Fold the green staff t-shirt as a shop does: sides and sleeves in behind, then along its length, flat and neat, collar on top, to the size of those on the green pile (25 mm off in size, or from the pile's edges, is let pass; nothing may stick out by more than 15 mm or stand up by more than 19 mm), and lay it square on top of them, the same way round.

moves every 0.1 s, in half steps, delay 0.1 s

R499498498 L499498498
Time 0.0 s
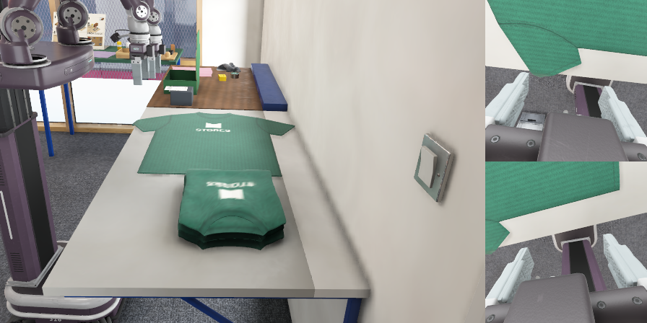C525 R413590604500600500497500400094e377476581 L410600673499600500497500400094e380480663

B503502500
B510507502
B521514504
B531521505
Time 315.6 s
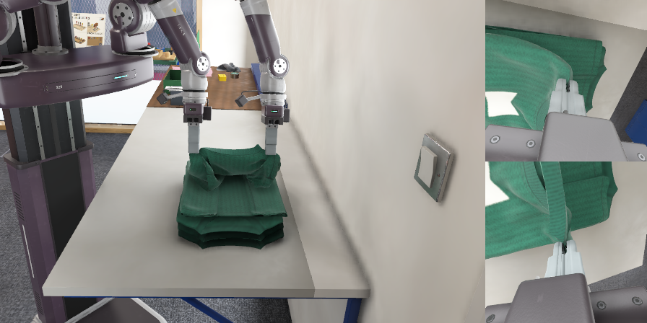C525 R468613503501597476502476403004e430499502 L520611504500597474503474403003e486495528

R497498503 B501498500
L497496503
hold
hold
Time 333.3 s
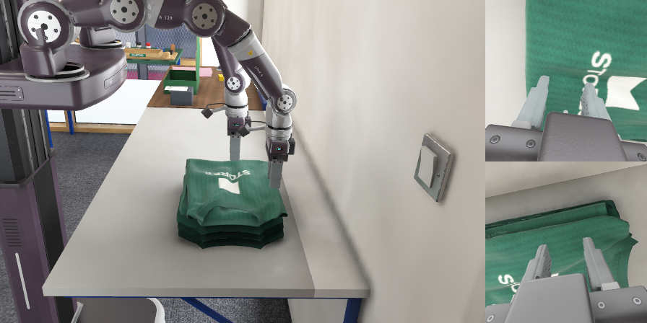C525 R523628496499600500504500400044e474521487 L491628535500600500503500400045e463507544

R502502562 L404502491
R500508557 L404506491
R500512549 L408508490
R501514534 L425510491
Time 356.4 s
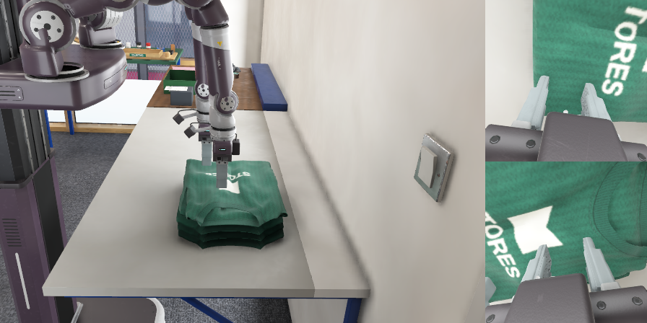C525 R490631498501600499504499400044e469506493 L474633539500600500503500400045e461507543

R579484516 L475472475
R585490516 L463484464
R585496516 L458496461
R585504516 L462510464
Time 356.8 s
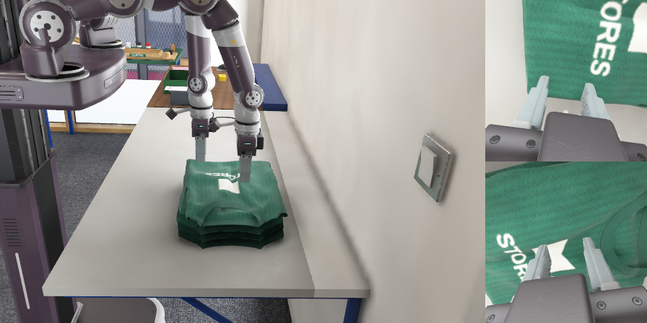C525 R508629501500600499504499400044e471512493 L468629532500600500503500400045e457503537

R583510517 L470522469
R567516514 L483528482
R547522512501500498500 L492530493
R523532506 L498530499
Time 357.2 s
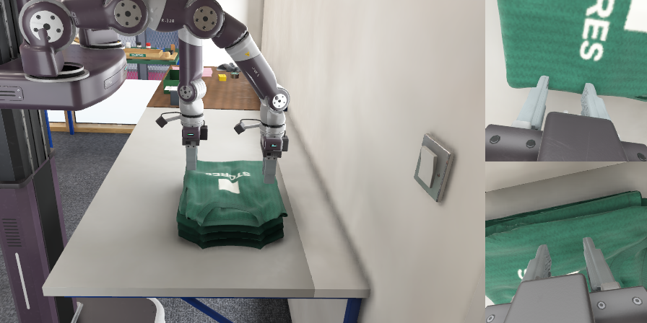C525 R522632504499600499504499400044e474526493 L464635528499600500503500400045e455508532

R508540503 L498528499
R502538501 L498524499
R499530502 L498518499
R499518502 L500508500
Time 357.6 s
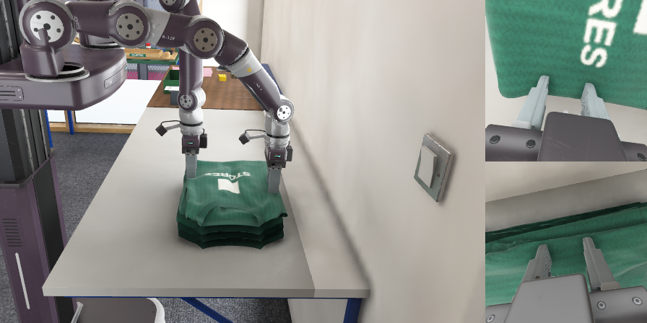C525 R524640505500600499504499400044e473535492 L464640528499600500503500400045e455514532

R497506501
hold
L497502501
R498500499
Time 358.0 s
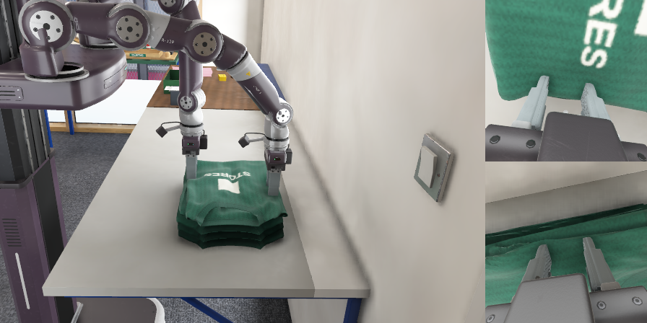C525 R524641505500600499504499400044e473536492 L464641528500600500503500400045e455514532

hold
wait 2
R497502501
hold
R498502499 L497502501
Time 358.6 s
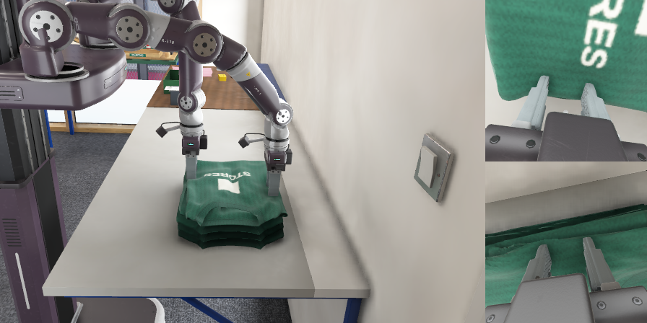C525 R524641505500600499504499400044e473537492 L464641528500600500503500400045e455514532

hold
R498502499
hold
hold
hold
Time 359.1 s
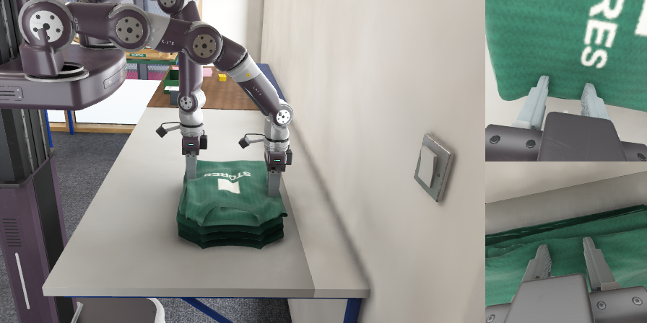C525 R524641505500600499504499400044e473537492 L464641528500600500503500400045e455514532

R496484499 L497496501
R496466499 L497488501
R498448499 L497480501
R497438495 L497472501
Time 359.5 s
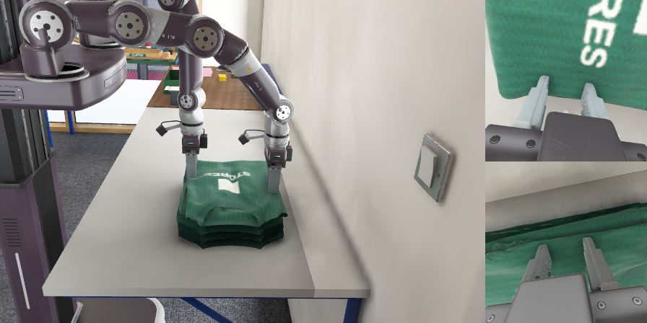C525 R524636504500600500504500400044e474530492 L464639528500600500503500400045e455512533

R496444488 L497468501
R495458477 L497468503
R496470450e499484489 L496468511e509470505
R497476423e497492478 L499468523e513468511
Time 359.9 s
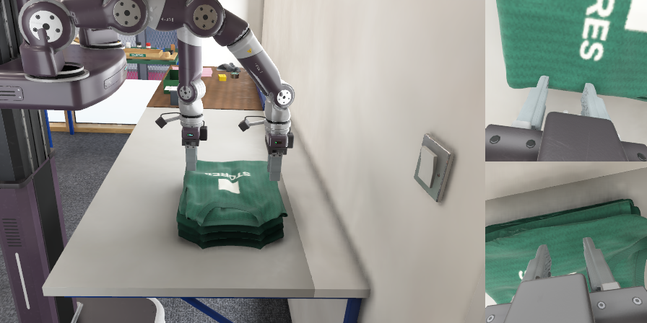C525 R523626499500600499504499400044e474520489 L464632529500600500503500400045e455505533

R495482403e494496468 L497482535e520480522
R493486396e495500465 L496498543e520498528
R492490398 L494516538
R493496403 L495526528
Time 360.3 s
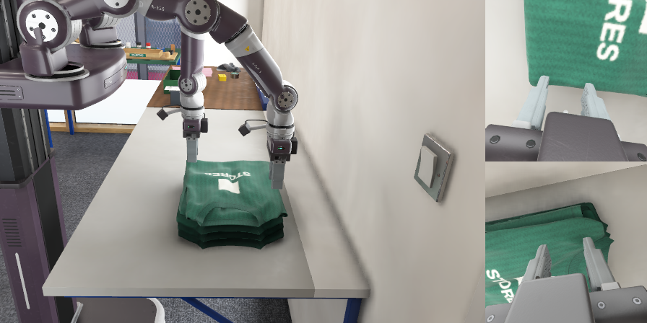C525 R523624478500600500504500400044e472518476 L463631536500600500503500400045e458504538

R495498408 L497530514
R494502411 L499530504
R494504418 L497528501
R493504426 L497524501
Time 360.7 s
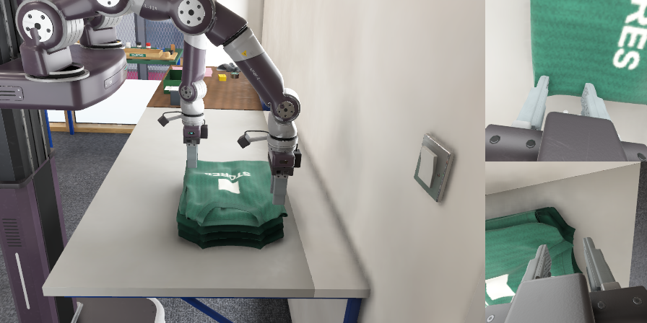C525 R522624460500600500504500400044e472518465 L463638538499600500503500400045e460510539

R495506446 L497520501
R498508463 L498514499
R498506482 L497508501
hold
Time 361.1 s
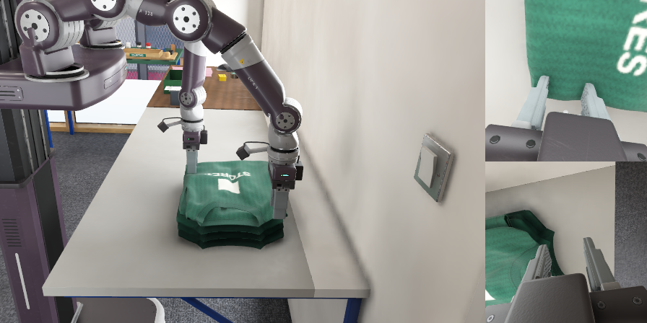C525 R522626451500600500504500400044e472520460 L463641538499600500503500400045e461514539

hold
hold
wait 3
R497496503
hold
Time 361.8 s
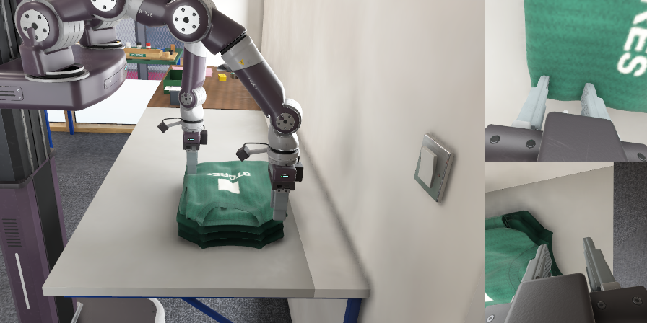C525 R522626451500600500504500400044e471520460 L463641538499600500503500400045e461514539

hold
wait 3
L499502502
hold
hold
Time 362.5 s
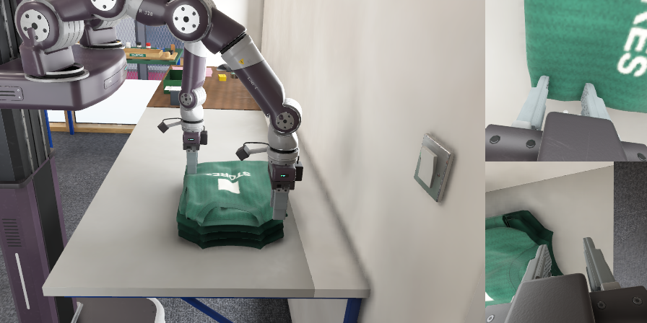C525 R521626451500600500504500400044e471520460 L463641538499600500503500400045e461514539

hold
hold
L497502501
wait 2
L499488502
L499472502
L500460500
L501454496
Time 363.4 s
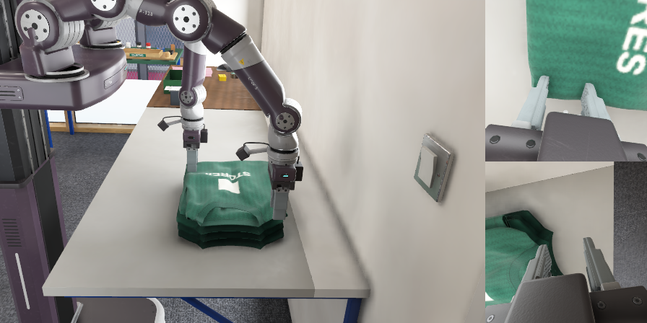C525 R522626451500600500504500400044e471520460 L463638538499600500503500400045e460509539

L511458487
L523468476
L537478460
L550486445
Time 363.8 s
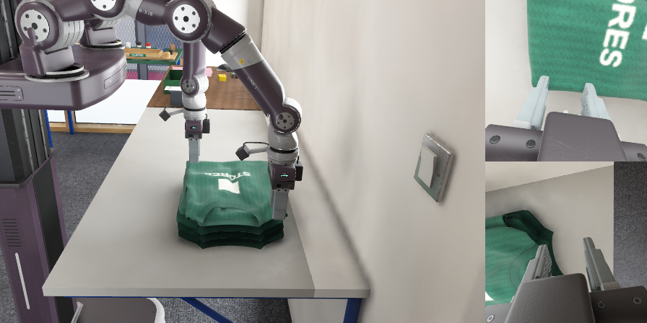C525 R521626451500600500504500400044e471520460 L467630534500600500503500400045e458503537

L555498438
L554508440
L541516453
L527522469
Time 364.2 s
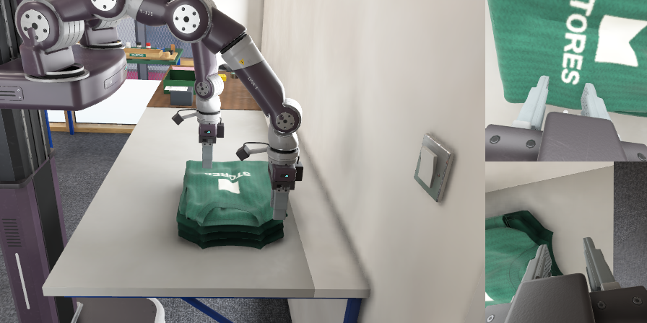C525 R522626451500600500504500400044e471520460 L479630521499600500503500400045e459508531

L514532484
L504540495
L499538502
L499530502
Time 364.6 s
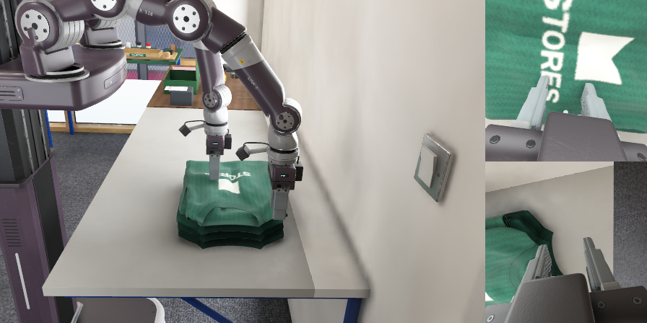C525 R521626451500600500504500400044e471520460 L481638518499600500503500400045e460516530

L499516502
hold
hold
hold
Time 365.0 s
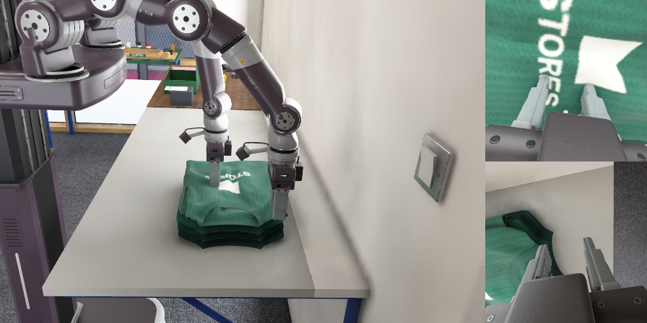C525 R521626451500600500504500400044e471520460 L482641518499600500503500400045e460518530

R499498502
hold
L497502501
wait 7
L499492504
L499482504
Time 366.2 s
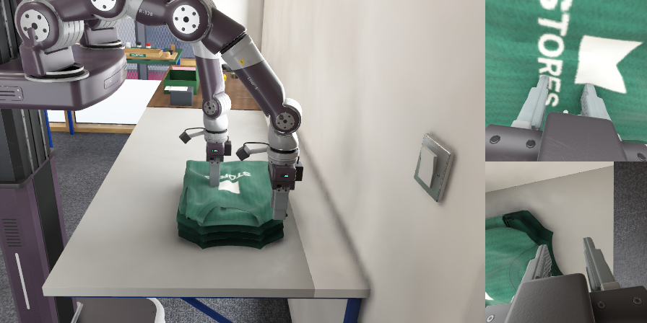C525 R521626451500600500504500400044e472520460 L482641518499600500503500400045e460517530

L499470504
L498462506
L499458508
L500458513
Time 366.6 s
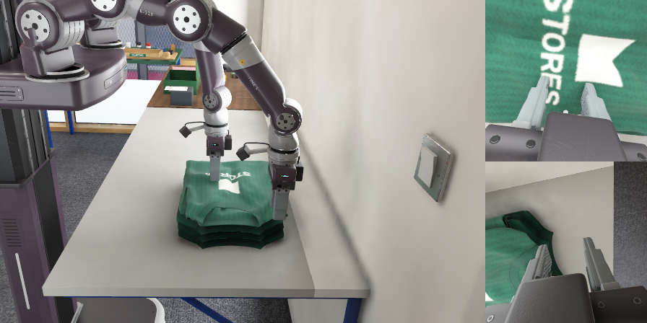C525 R522626451500600500504500400044e471520460 L482633519500600500503500400045e459511531

L507460528
L516464548
L524468567
L530472580
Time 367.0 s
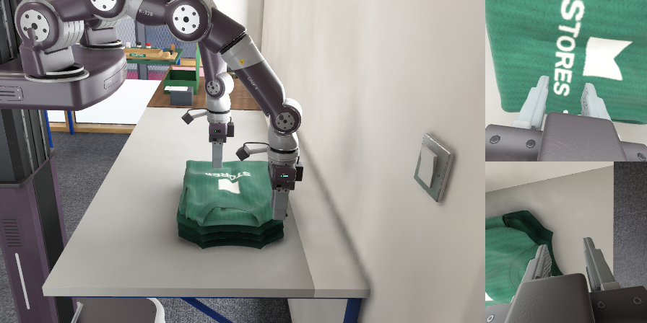C525 R521626451500600500504500400044e472520460 L484626525500600500503500400045e461504538

L532478587
L532484587
L533488583
L536492580
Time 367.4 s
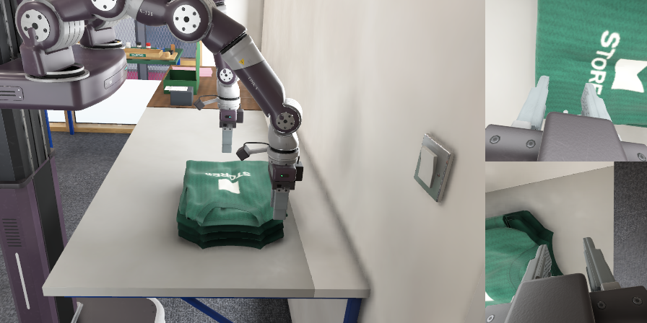C525 R522626451500600500504500400044e471520460 L491622543499600499503499400045e464501551

L538494580
L540496581
L542496582
L542496582
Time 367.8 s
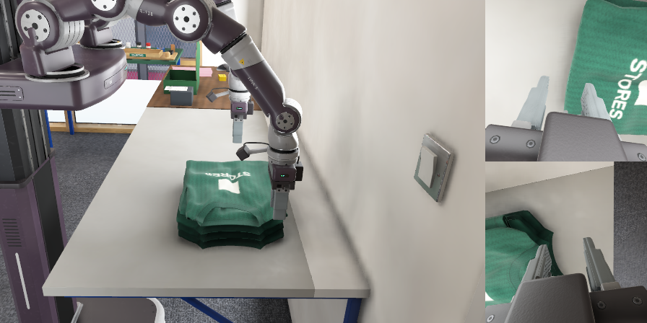C525 R522626451500600500504500400044e471520460 L500622559499600499503499400045e467503564

L539498577
L536498567
L531498553
L521498539
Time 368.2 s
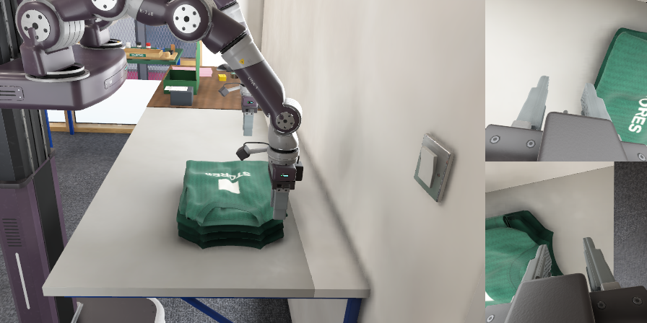C525 R522626451500600500504500400044e471520460 L508621574499600499503499400045e468507573

L510498520
hold
hold
hold
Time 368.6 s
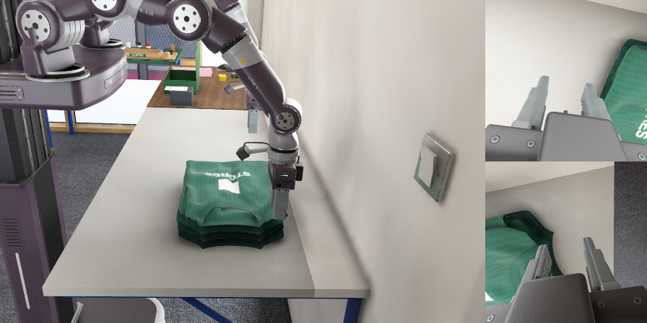C525 R522626451500600500504500400044e471520460 L510621578499600500503500400045e468508574

hold
R497498514500500500494 L491510490500500500494
R499498529 L481520477
R497498547500500500494 L469516462500500500494
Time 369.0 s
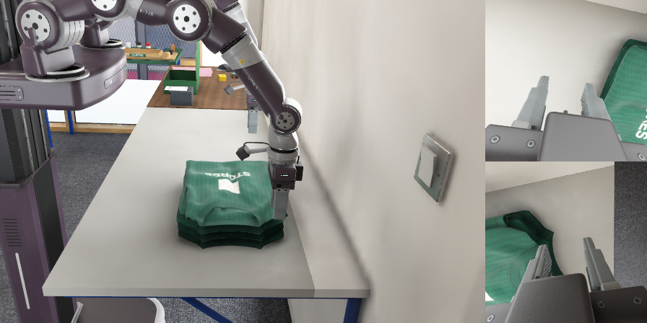C525 R522626453500600500503500400038e472520461 L509623577499600500503500400039e469509573

R497496560 L460502450
R498494569500500500496 L453496444501500498494
R497494573 L451496439
R497494577 L452496437500500500494
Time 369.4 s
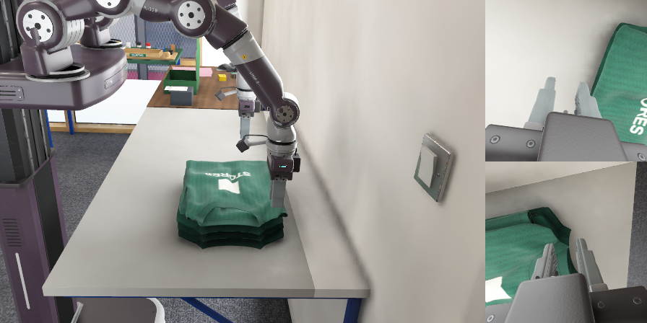C525 R522626465500600499503499400028e472518470 L501624566500600500503500400029e467505565

R497496577 L452498437
R498496575 L451498439499500502497
R497496577 L450498437
R498498582 L447500433
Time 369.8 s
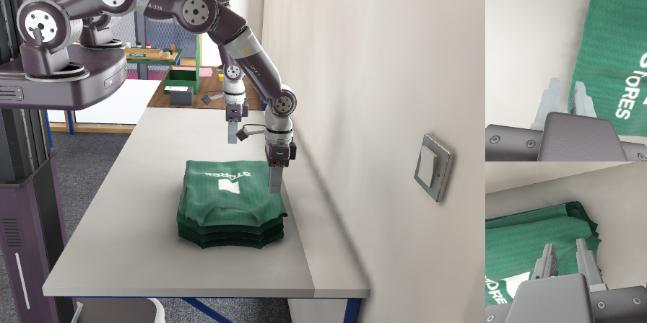C525 R521625481500600499503499400028e472518480 L491624553500600501503501400020e464501555

R496500585 L444502428
R497502590 L442504423
R498504594 L440506423
R497508590 L442508428
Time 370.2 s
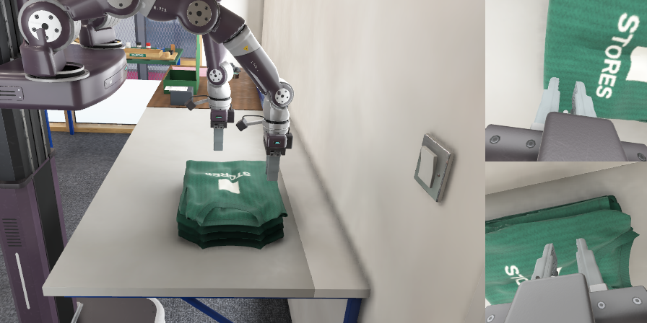C525 R521626500500600499503499400028e471521491 L480625538500600501503501400020e459500542

R498510582 L448510434
R498514567 L458514448
R498516550 L469518462
R499524529 L481528477
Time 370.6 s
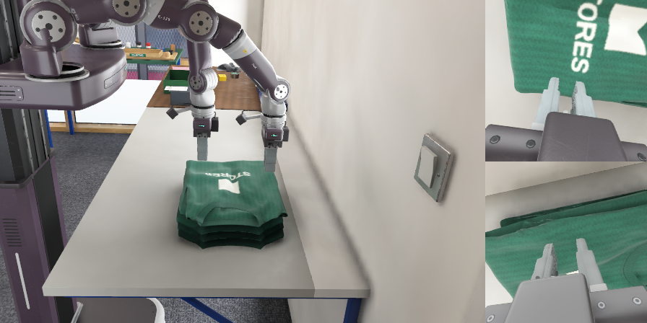C525 R521628516500600499503499400028e469528499 L470627525500600501503501400020e455503532

R499532516 L489538488
R499540508 L494544494
R499542504 L497544497
R497536501 L496538499
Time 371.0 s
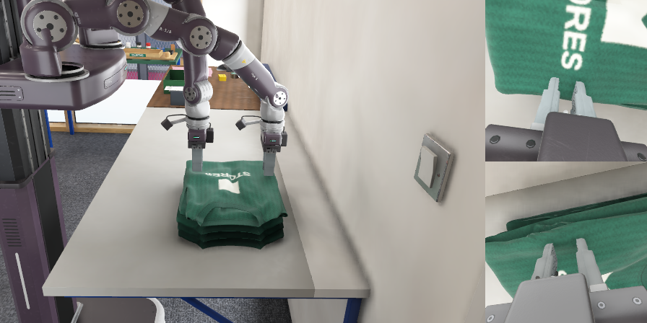C525 R521636519500600499503499400028e469537500 L468636523499600501503501400020e456511529

R497528501 L496528499
R498514499 L498514499
L497506501
hold
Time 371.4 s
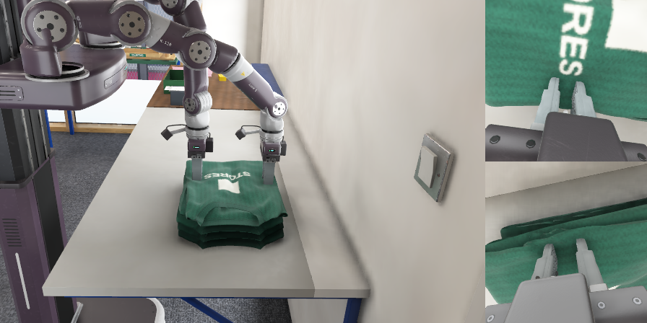C525 R521641519500600499503499400028e469542500 L468640522500600500503500400020e457514529

hold
R498502499
hold
R497504501
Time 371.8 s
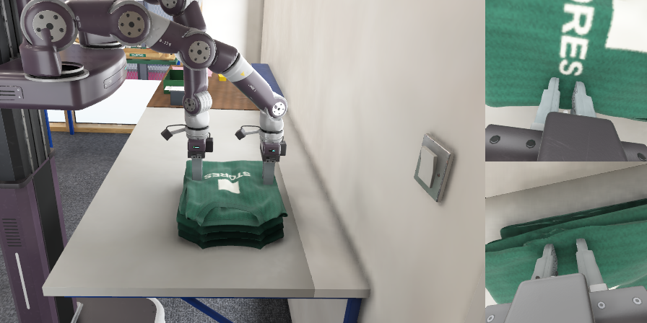C525 R521641519500600499503499400028e469542500 L468640522500600500503500400020e457515529

L497504501
R498504499
R498504499
R496506499
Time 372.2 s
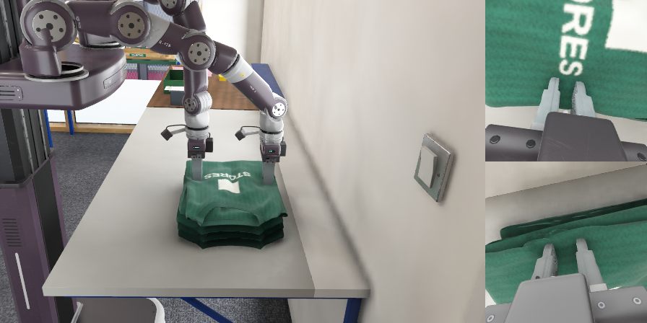C525 R521641519500600499503499400028e469543500 L468640522500600500503500400020e457515529

L497506501
hold
L497504501
R498506499
hold
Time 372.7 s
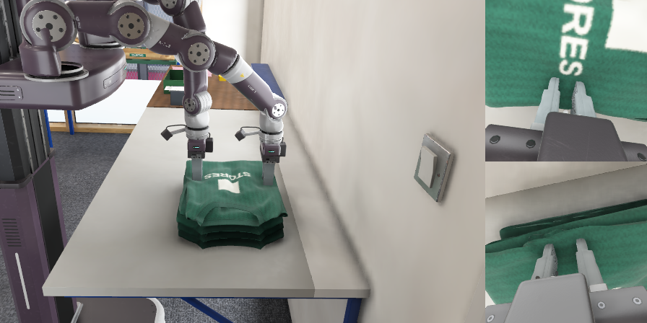C525 R521642519500600499503499400028e469543500 L468641522500600500503500400020e457515529

hold
hold
R496496499 L497498501
R496484499 L497488501
R496470499 L497478501
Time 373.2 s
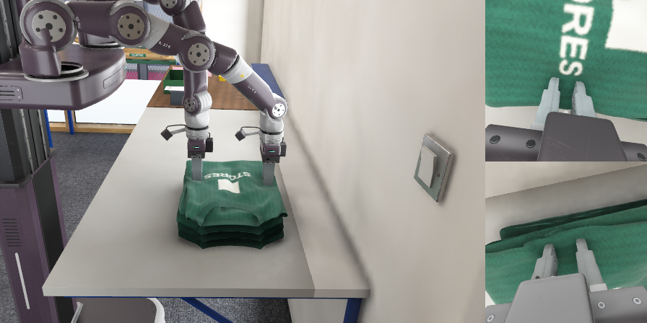C525 R521641519500600499503499400028e469541500 L468640522500600500503500400020e457514529

R496458499 L497470501
R497450497 L497462501
R494448487 L496458505
R490448467 L496454511
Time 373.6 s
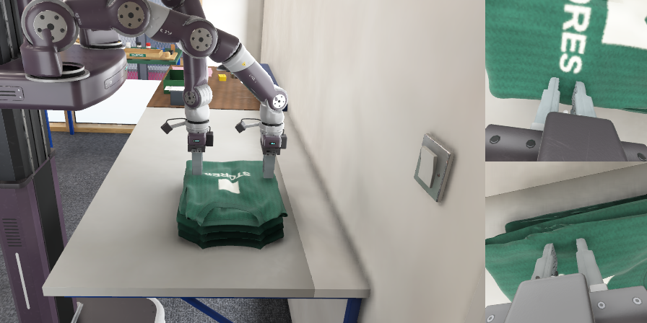C525 R521633518500600499503499400028e469530499 L468633522500600500503500400020e455507530

R489454450 L494458517
R490470461 L494474513
L496490505
hold
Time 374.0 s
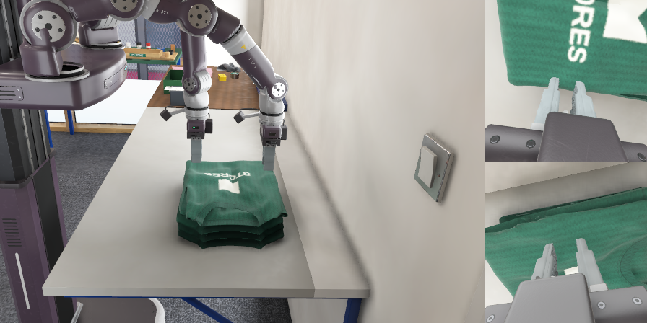C525 R519625511500600500503500400028e469521496 L467627525500600500503500400020e454501532

hold
hold
hold
R498498499
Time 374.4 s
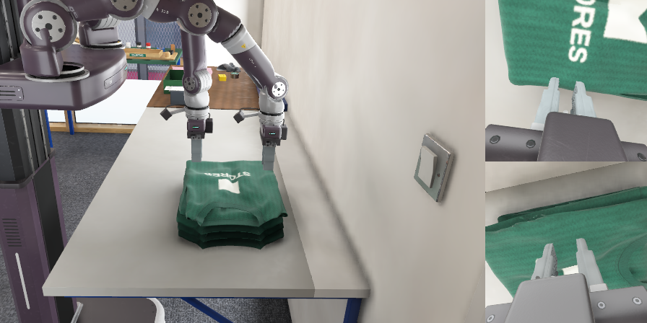C525 R520625511500600499503499400028e469521496 L468627525499600500503500400020e454501532

hold
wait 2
R489482458500500500540 L492482523500500500540
R480468417500500500540 L485464545500500500540
R475462401500500500540 L481458557500500500540
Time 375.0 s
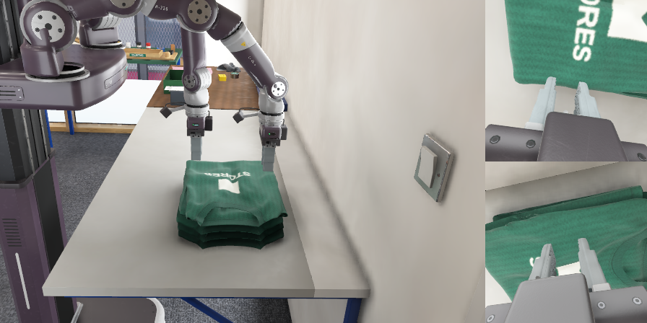C525 R518622503500600500503500400063e469515491 L466623530499600500503500400059e454497535

R472466402500500500516 L479462561500500500522
R470468408 L481468561
R468472413 L484470560
R465474416 L484472560
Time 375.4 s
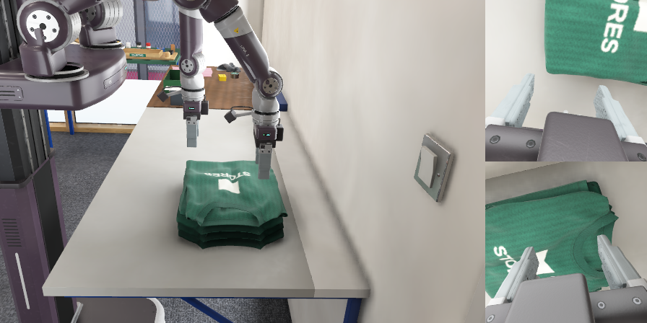C525 R513616483501600500504500400079e467504479 L463616542500600500503500400081e453490545

R461474417 L481474561
R455476415 L481476563
R453476414 L480476565
R447478414 L481476568
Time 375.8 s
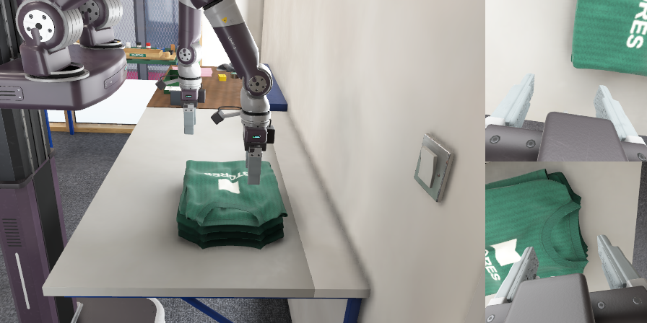C525 R504611466501600500504500400079e463496468 L459611555500600500503500400081e453484556

R442480415 L481478569
R442484415 L483482570
R442486417 L483484568
R447488427 L485486563
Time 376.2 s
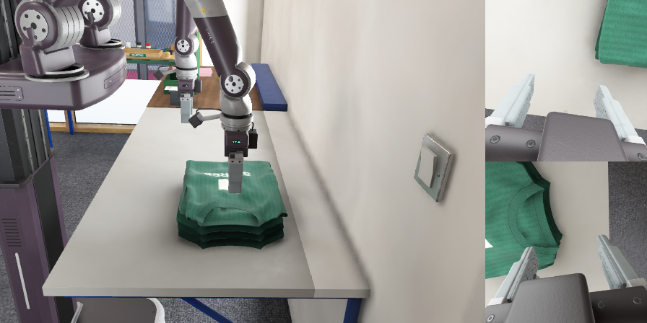C525 R493608448501600500504500400079e457490457 L455608569500600499503499400081e449481569

R451492439 L486488554
R462496451 L490490543
R470496464 L493492533
R482498479 L497496520
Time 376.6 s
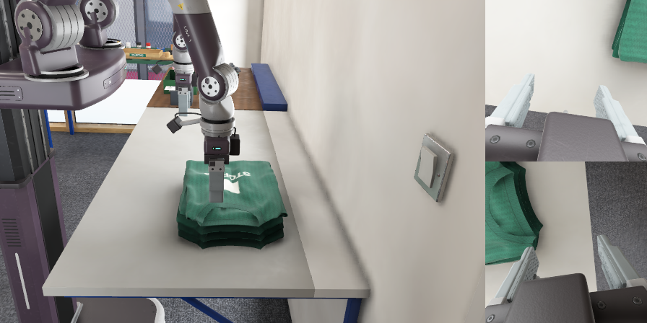C525 R485606438500600500504500400079e453488450 L452607578499600499503500400081e445480577

R492498493 Le528496510
Le530496504
Le532496505
hold
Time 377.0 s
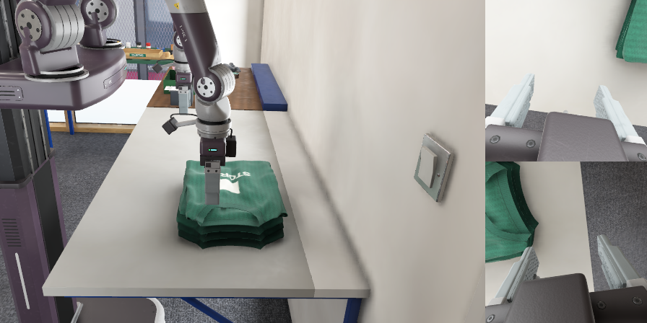C525 R484606437500600500504500400079e452488450 L453606579499600500503500400081e445480577

hold
hold
hold
hold
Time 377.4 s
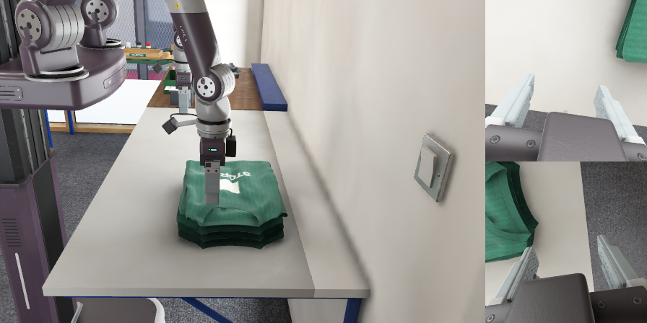C525 R484606437500600500503500400079e452488450 L453606579499600500503500400081e445480577

hold
hold
hold
